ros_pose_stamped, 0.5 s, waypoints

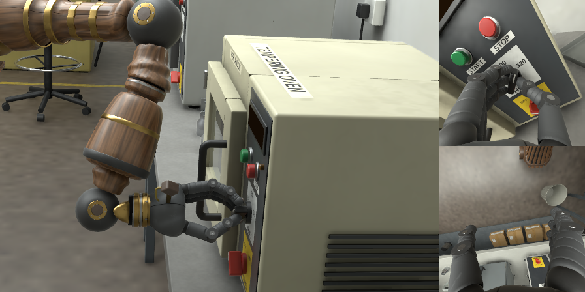R 435 -370 1380, 0 0 -100, 0 100 0, 126, tips 0 -75 145, 23 74 147, 0 74 147, -23 74 147. L 327 725 1180, -11 99 0, 72 8 -69, 9, tips 0 16 145, 23 -8 146, 0 -11 146, -23 -13 147. Camera 1496 655 1718, -94 3 -34, 1 100 6
right_pose: {position: {x: 0.4346, y: -0.3700, z: 1.3798}, orientation: {x: 0.000, y: 1.000, z: 0.001, w: 0.000}}
right_gripper: {position: 0.1261}
right_thumb: {thumb_x: 0.0000, thumb_y: -0.0753, thumb_z: 0.1451}
right_index: {index_x: 0.0230, index_y: 0.0736, index_z: 0.1467}
right_middle: {middle_x: 0.0000, middle_y: 0.0736, middle_z: 0.1467}
right_ring: {ring_x: -0.0230, ring_y: 0.0736, ring_z: 0.1467}
left_pose: {position: {x: 0.3269, y: 0.7254, z: 1.1804}, orientation: {x: -0.634, y: -0.314, z: -0.244, w: 0.664}}
left_gripper: {position: 0.0095}
left_thumb: {thumb_x: 0.0000, thumb_y: 0.0160, thumb_z: 0.1447}
left_index: {index_x: 0.0230, index_y: -0.0082, index_z: 0.1462}
left_middle: {middle_x: 0.0000, middle_y: -0.0112, middle_z: 0.1461}
left_ring: {ring_x: -0.0230, ring_y: -0.0129, ring_z: 0.1467}

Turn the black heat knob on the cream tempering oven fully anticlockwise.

right_pose: {position: {x: 0.4350, y: -0.3698, z: 1.3797}, orientation: {x: 0.000, y: 1.000, z: 0.001, w: 0.000}}
left_pose: {position: {x: 0.3250, y: 0.7248, z: 1.1801}, orientation: {x: -0.508, y: -0.491, z: -0.433, w: 0.561}}
left_gripper: {position: 0.0000}
left_thumb: {thumb_x: 0.0000, thumb_y: -0.0096, thumb_z: 0.1315}
left_index: {index_x: 0.0230, index_y: 0.0019, index_z: 0.1408}
left_middle: {middle_x: 0.0000, middle_y: 0.0029, middle_z: 0.1402}
left_ring: {ring_x: -0.0230, ring_y: 0.0042, ring_z: 0.1398}
